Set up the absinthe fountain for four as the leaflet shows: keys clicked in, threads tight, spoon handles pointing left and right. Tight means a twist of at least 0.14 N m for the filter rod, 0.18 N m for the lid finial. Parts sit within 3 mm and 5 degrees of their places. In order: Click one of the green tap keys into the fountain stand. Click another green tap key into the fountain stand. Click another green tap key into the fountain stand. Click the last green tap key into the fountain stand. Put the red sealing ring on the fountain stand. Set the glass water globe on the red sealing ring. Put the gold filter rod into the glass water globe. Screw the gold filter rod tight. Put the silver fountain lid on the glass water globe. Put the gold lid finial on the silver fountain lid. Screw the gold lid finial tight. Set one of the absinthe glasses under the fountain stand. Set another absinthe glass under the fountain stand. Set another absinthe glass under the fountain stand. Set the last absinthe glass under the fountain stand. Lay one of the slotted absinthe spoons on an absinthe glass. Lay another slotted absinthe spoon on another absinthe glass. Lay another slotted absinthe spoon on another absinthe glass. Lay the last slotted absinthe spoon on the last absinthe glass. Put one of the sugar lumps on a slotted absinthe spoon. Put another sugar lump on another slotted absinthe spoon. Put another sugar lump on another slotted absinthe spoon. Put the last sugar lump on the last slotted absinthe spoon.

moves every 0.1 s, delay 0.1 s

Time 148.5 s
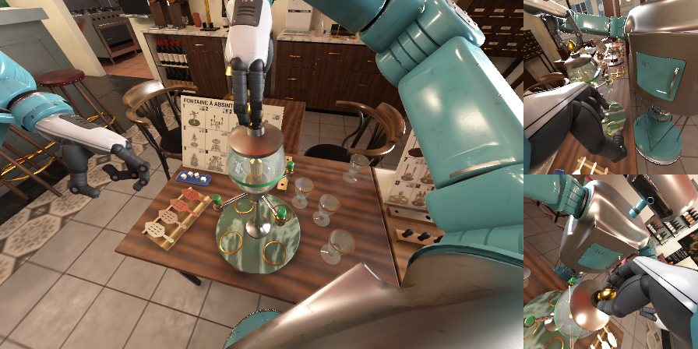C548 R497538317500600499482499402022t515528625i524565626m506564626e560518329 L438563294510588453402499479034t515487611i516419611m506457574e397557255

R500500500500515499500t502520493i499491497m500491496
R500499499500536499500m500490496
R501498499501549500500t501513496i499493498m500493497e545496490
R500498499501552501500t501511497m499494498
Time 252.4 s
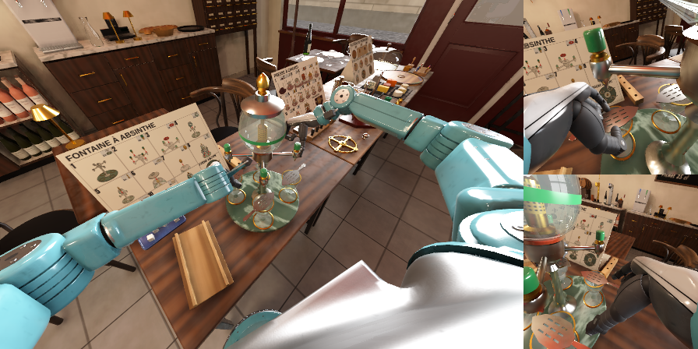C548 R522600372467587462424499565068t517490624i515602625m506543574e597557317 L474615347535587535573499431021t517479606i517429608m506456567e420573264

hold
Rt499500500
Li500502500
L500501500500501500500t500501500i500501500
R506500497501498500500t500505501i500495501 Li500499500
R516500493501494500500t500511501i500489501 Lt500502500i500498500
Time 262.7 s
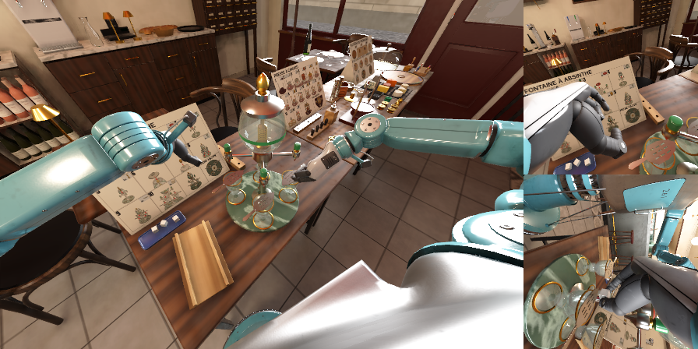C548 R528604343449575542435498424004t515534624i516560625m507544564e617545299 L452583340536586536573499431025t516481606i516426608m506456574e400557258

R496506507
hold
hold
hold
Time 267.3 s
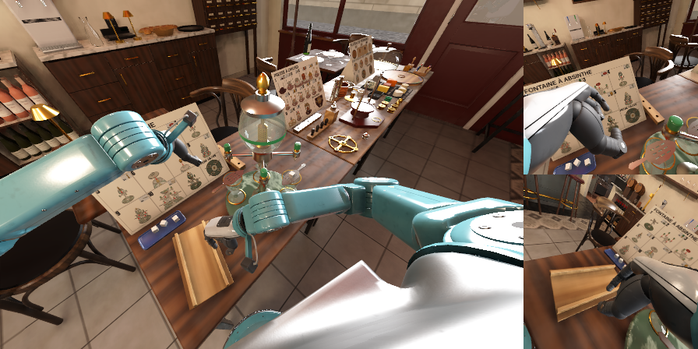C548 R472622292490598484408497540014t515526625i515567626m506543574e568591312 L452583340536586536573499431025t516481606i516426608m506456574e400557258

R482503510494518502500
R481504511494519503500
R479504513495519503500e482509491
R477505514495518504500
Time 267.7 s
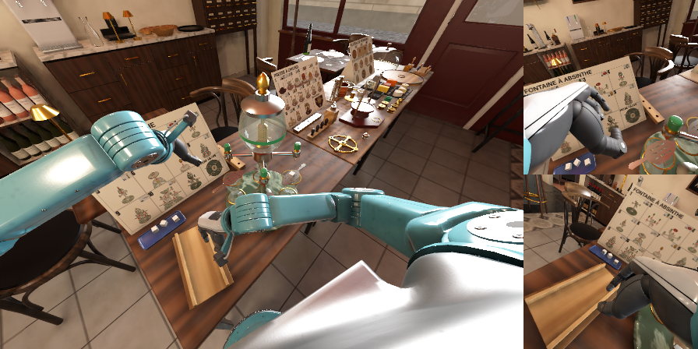C548 R464624296482596479423500564014t515526625i515567626m506543574e561596308 L452583340535586536573499431025t516481606i516426608m506456574e400557258

R476505515496518504500
R475506514496518505500
R473506515496519506500
R472507516497519506500
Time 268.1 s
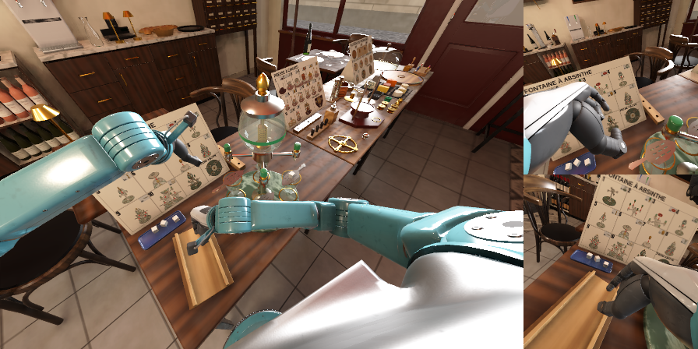C548 R453626303471593478442502582014t515526625i515567626m506543574e552600303 L452583340535586536573499431025t516481606i516426608m506456574e400557258

R471507516498518507500
R470507516498518507500e473505486
R469507516499518507500e471503486
R468507517500518508500e469501484
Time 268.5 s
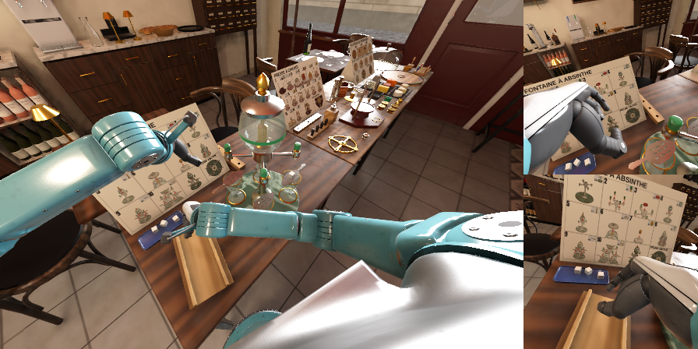C548 R440629310457589483467502594014t515526625i515567626m506543574e541603296 L452583340535586536573499431025t516481606i516426608m506456574e400557258

R469508516500518508500e469499483
R470508514500518508500e469495488
R476507510501514507500e475493494
R485506506501510505500e484494497
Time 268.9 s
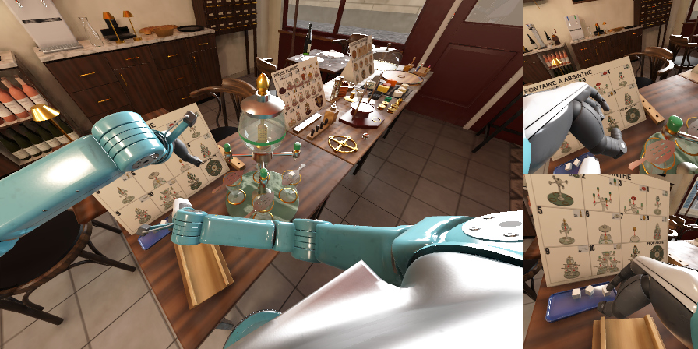C548 R428632316446584493489501599014t515526625i515567626m506543574e528603290 L452583340535586536573499431025t516481606i516426608m506456574e400558258

R493503503
R498501501
hold
hold
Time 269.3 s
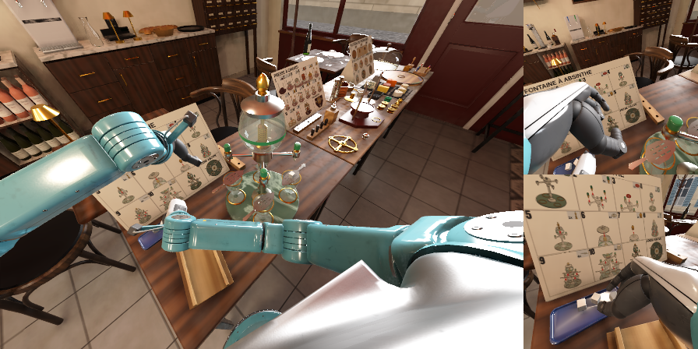C548 R422634318441581501501500600014t515526625i515567626m506543574e523601290 L452583340536586536573499431025t516481606i516426608m506456574e400557258

R495506501501501500500e494496502
R489512503501502500500e487491504
R485514502e484488505
R487512501e485489504
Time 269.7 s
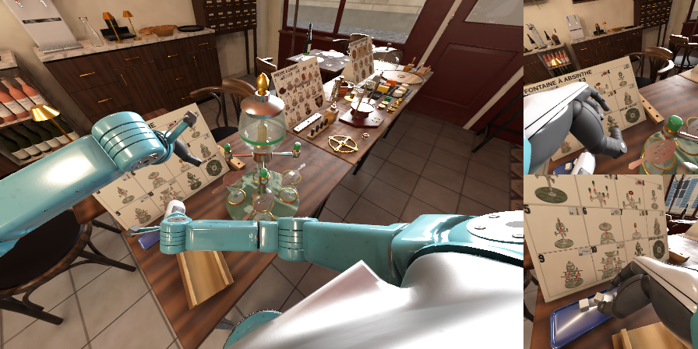C548 R420637319441581502503499600014t515526625i515567626m506543574e521599290 L452583340535586536573499431025t516481606i516426608m506456574e400557258

R492507501e491493502
Re496497501
hold
Rt500503500i500496500
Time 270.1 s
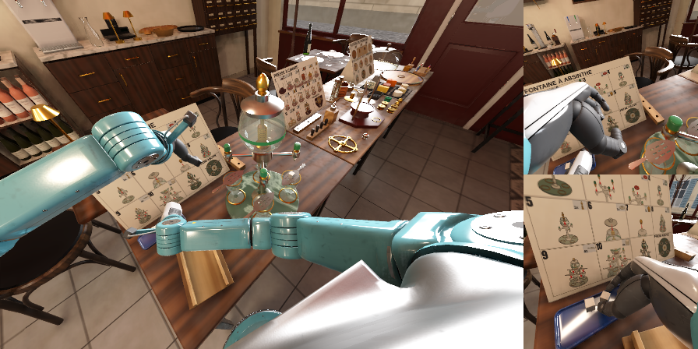C548 R416640320441581503503499600014t515526625i515567626m506543574e517596291 L452583340535586536573499431025t516481606i516426608m506456574e400557258

Rt500506500i500494500
Ri500494500
Rt500505500i500493500
Rt500505500i501493500
Rt500502499i500497499
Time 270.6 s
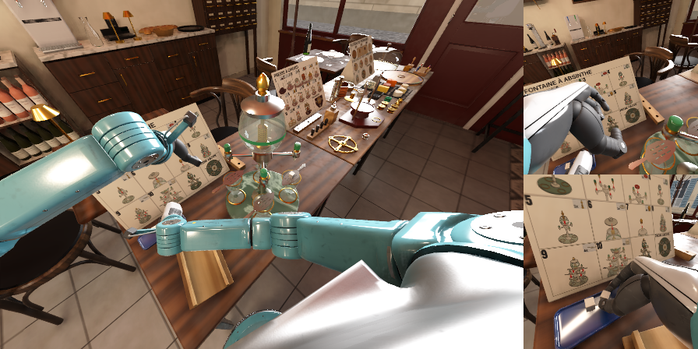C548 R416640320441581502503499600006t515531625i515561626m506543574e517596291 L452583340536586536572499431025t516481606i516426608m506456574e400557258

Rt501506498i501494497m500500498
Rt501507497i501493497m501500497
Rt501509498i501493498
Rm500500497
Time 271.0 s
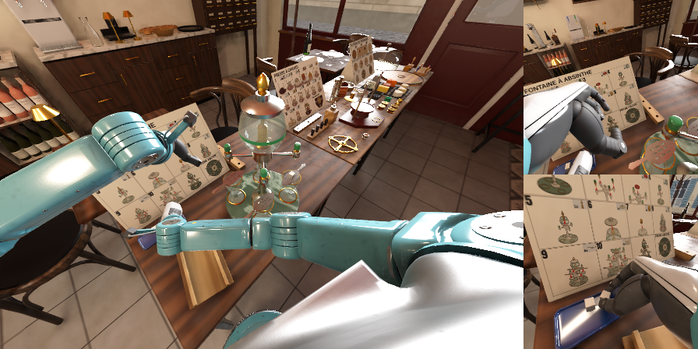C548 R416640319441581502503499600004t515532624i516559625m506544573e517596291 L452583340536586536573499431025t516481606i516426608m506456574e400558258

Rm500500497
Rt500507498i501492498m500500497
hold
R500498500m500500497
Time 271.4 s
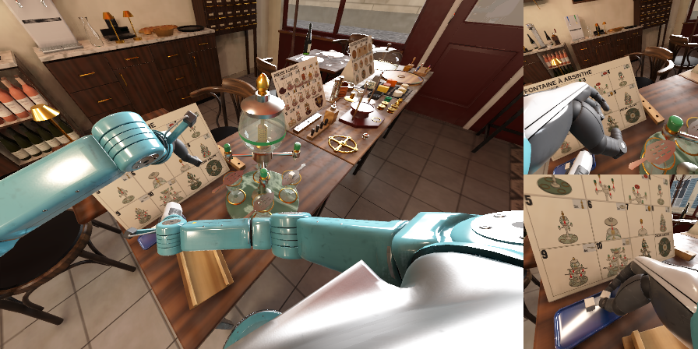C548 R416640320441581502503499600004t515533624i516559626m507544569e517596291 L452583340536586536573499431025t516481606i516426608m506456574e400557258

R500489500e501496508
R503478499500499500500e505494515
R513470493499493501500t501507498m500500497e521500518
R524467486499486502500e537506521
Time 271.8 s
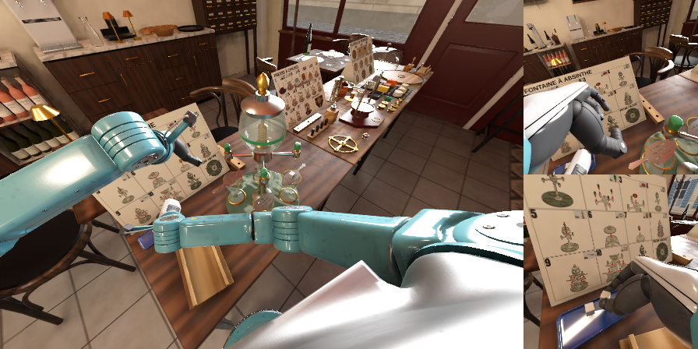C548 R417633319441581501501499600004t515532624i516559626m507544567e518595294 L452583340536586536572498431025t516481606i516426608m506456574e400557258

R532470482499483503500e546506522
R535477479498481504500e549504521
R536483476497480504500e549501518 L500500500
R535486473497480504500e547498515
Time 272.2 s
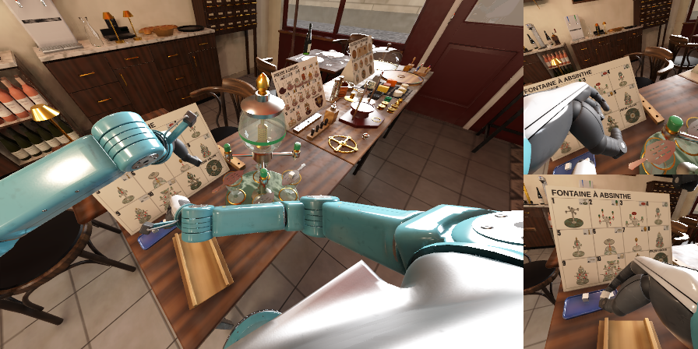C548 R431622310439577485477501597004t515532624i516559626m507544564e535597303 L452583340536586536572498431025t516481606i516426608m506456574e400557258

R533487471496480504500e544495513
R531488469496481504500e540492511
R529489467495481504500e537491509
R530490466494481504500e536489508
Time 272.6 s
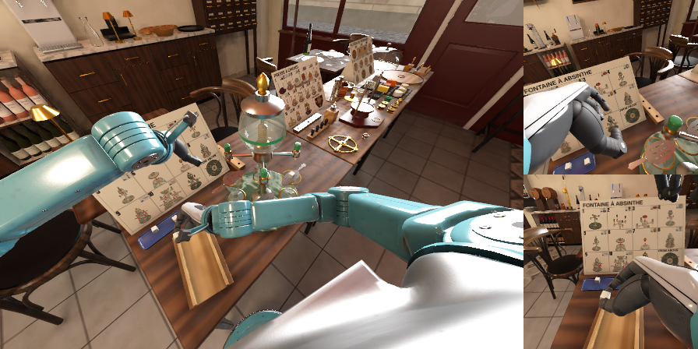C548 R445616297441573465451503587004t515532624i516559626m507544564e554595309 L452583340536586536572499431025t516481606i516426608m506456574e400558258

R538492470494483504500e542486508
R546493479495485502500
R552494492496489501500
R554494503498493500500
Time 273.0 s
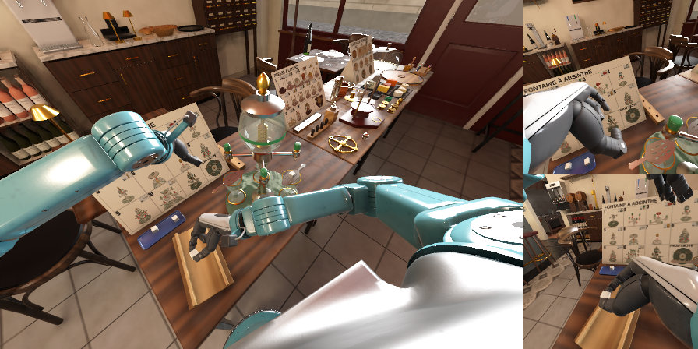C548 R462612286449567447432506573004t515532624i516559626m507544564e571589312 L452583340536586536572498431025t516481606i516426608m506456574e400557258

R555496510499495499500
R555496515
R554497519500497499500
R553497520500498498500
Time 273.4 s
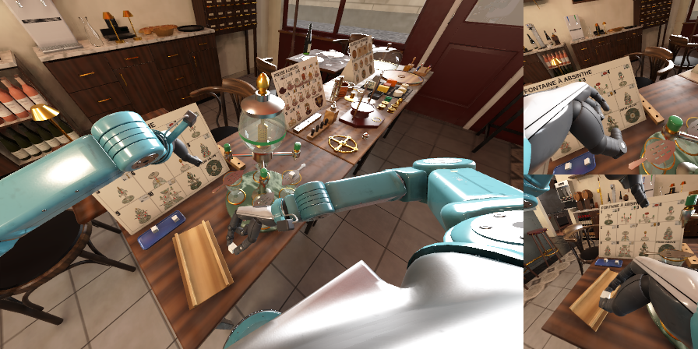C548 R483610290452567444428507570004t515532624i516559626m507544564e596573311 L452583340536586536572498431025t516481606i516426608m506456574e400557258

R550497522501498498500
R549497523501499498500
R546497525501500498500
R543496525501500498500
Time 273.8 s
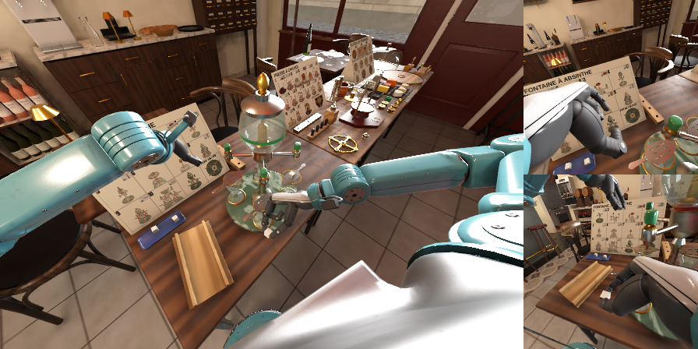C548 R505609299455569444427508568004t515532624i516559626m507544564e613552303 L452583340536586536572498431025t516481606i516426608m506456574e400557258

R542496527502499498500
R544495530
R543495534502499499500
R540493537503499499500
